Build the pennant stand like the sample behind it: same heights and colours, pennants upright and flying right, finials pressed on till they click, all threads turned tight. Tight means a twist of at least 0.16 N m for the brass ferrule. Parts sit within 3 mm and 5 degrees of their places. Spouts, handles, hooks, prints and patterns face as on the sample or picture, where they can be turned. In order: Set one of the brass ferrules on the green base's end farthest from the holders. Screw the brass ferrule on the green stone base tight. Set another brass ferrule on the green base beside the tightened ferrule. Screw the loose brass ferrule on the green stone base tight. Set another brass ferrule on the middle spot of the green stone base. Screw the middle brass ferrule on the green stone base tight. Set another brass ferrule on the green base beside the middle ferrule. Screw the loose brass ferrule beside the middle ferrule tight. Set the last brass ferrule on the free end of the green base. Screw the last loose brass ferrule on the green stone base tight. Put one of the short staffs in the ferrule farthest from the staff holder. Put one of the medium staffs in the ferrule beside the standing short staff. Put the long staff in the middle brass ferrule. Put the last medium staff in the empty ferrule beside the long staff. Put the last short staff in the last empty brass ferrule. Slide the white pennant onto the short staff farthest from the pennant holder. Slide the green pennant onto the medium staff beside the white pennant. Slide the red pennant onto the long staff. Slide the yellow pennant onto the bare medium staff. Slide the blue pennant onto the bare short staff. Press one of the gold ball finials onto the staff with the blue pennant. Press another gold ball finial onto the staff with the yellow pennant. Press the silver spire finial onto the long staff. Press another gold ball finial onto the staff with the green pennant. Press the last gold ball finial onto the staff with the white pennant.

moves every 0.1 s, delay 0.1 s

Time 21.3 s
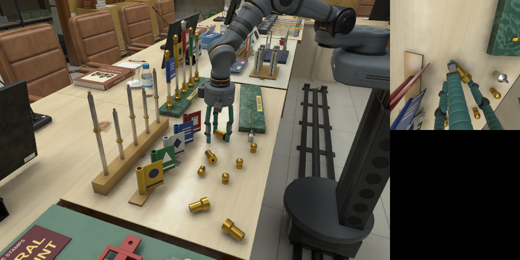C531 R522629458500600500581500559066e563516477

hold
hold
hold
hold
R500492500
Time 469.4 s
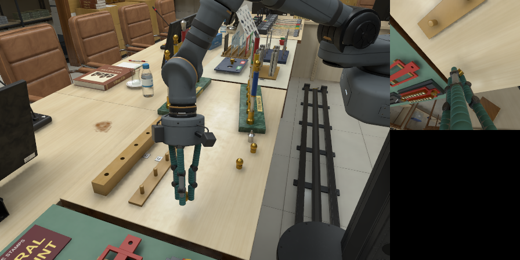C531 R496618377500592460514539591021e527502416

R511500531481498501500
R511500530481498501500
R511500530481498502500
R511500531481498502500
R511500531481498502500
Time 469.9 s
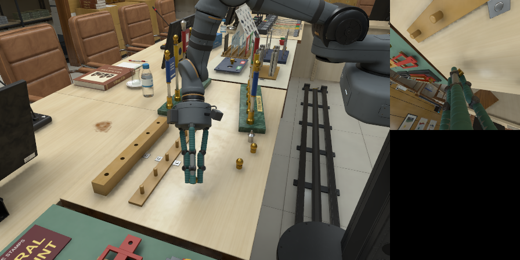C531 R501619391500575434509565575021e524509439

R511500531481498502500
R511500531481498502500
R511501531482498502500
R509504526483498503500
R507508520484499503500
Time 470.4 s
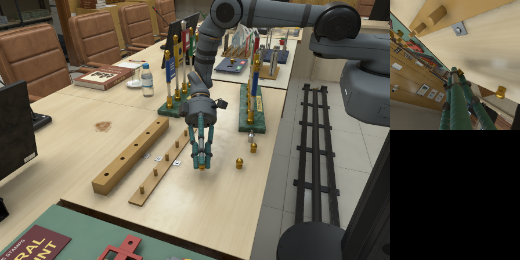C531 R507619408500549413504587549021e527528466

R504511510487500502500
R501511503491500501500
R500508499496500500500
R500504499499500500500
R500501500
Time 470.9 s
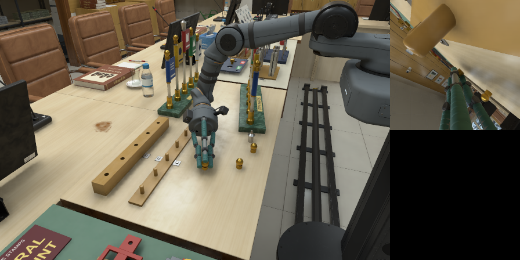C531 R509623414500529404500596529021e532548474

hold
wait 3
R500501500
R500502500499500500500
R500503500
hold
